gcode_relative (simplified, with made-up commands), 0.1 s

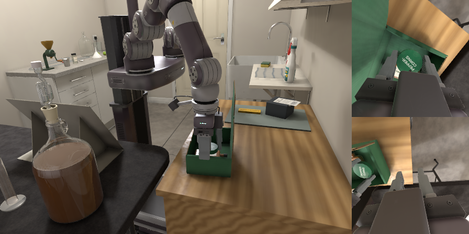R 428 -496 172, 0 -1 -100, 17 -98 1, 34. L 402 -342 93, 14 -30 -94, -90 -43 0, 56. Base. Camera 578 -1034 519, -37 84 -40, 92 38 -5

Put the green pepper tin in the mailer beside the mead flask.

T2 G91 G1 X-0.2 Y0.1 Z-16.9 A0.0 B0.0 C0.0 S51.4
